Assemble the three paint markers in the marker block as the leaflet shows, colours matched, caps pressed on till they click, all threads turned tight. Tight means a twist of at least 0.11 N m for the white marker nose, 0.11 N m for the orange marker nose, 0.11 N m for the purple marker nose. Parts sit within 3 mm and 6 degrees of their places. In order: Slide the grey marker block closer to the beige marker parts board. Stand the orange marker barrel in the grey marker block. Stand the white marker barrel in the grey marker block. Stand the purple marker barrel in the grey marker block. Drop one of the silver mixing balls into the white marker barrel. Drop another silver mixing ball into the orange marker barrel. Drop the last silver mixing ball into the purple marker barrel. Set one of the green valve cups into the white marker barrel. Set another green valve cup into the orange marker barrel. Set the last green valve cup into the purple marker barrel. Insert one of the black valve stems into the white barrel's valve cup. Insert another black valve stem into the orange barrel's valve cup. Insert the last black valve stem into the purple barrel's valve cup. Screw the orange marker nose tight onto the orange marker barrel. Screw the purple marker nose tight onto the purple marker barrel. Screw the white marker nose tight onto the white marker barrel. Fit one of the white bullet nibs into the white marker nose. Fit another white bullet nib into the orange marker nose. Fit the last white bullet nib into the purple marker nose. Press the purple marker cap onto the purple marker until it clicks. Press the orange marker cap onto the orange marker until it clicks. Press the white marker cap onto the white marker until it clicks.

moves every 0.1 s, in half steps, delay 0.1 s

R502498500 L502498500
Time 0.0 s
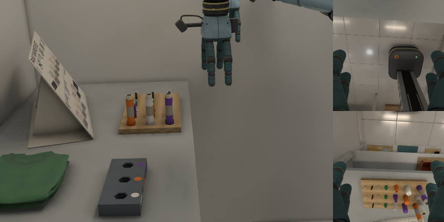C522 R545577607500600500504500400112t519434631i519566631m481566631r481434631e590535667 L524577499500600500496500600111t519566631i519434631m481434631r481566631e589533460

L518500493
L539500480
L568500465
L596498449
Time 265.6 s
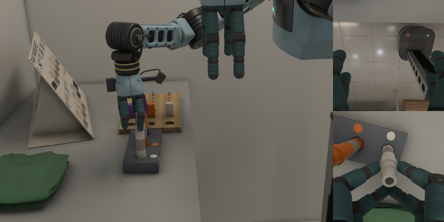C522 R472610505501600500521500402019t518483630i519518631m481505626r481495626e518564566 L519547420500600500501500600111t519566631i519434631m481434631r481566631e576526382

Rt499497500i500503500m500503500r500497500
Rt500495500i500504500m500505500r500495500
Rt500494500i500506500m500512502r500488502
Ri500503500m500513503r500486503
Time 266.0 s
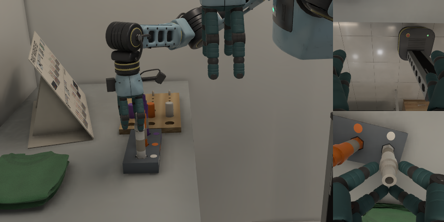C522 R472610505501600500521500402026t518479630i519521631m481509627r481492627e518564566 L519547420500600500501500600111t519566631i519434631m481434631r481566631e576526382

Rt500499500m500512503r500488503
R502496502500496500500m500508502r500492502
R504484498500474500500t500500501m500505502
R505470493500444500500r500497501
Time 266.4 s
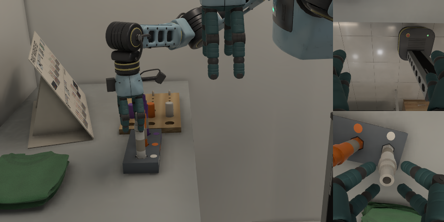C522 R472610505501600500521500402033t518476630i519525631m481522630r481478630e518564566 L519547420500600500501500600111t519566631i519434631m481434631r481566631e576526382

R509464489500408502500
R513468487498380502500
R519480486498362500500
R521490488500354500500
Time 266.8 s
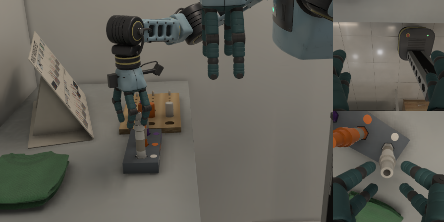C522 R473605503500600500558500418033t518475631i519525631m481524631r481476631e516560566 L519547420500600500501500600111t519566631i519434631m481434631r481566631e576526382

R523496494500352500500
R526496497500350500500
R526498503500350498500
R525498508500350500500e494486519
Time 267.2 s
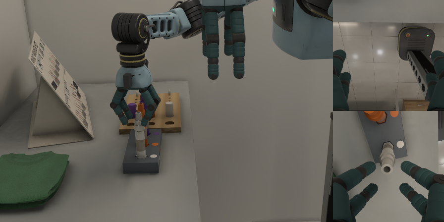C522 R476604501500600500599500485033t518475631i519525631m481525631r481476631e514556568 L519547420500600500501500600111t519566631i519434631m481434631r481566631e576526382

R523500512500352500500e496488520
R522498516500352500500e496488522
R518498520500352500500
R516498523500350498500
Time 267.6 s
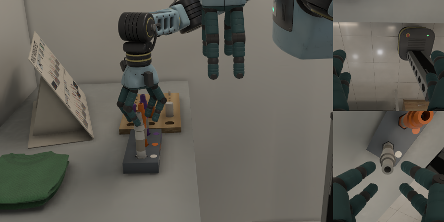C522 R480604502500600500579500562033t518475631i519525631m481525631r481476631e513554571 L519547420500600500501500600111t519566631i519434631m481434631r481566631e576526382

R510498523500350498500
R507500525500350500500
R501500526500350500500
R496500524500350500500
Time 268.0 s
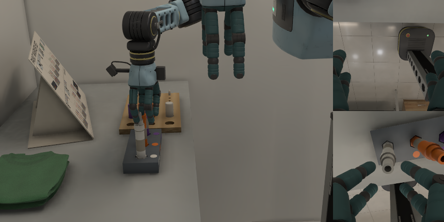C522 R481604506500600500509500600033t518475631i519525631m481525631r481476631e512551576 L519547420500600500501500600111t519566631i519434631m481434631r481566631e576526382

R490498523500350500500
R486498519500352498500
R484498518500352498500
R481500514498352498500
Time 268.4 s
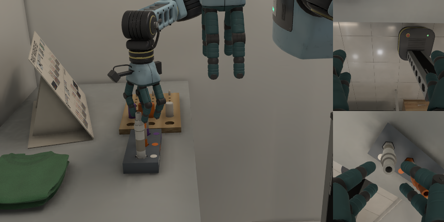C522 R480604509500600500433500575033t518475631i519525631m481525631r481476631e511547579 L519547420500600500501500600111t519566631i519434631m481434631r481566631e576526382

R481510508498350500500
R478522504498354500500
R482532500500368500500
R484532498500390500500
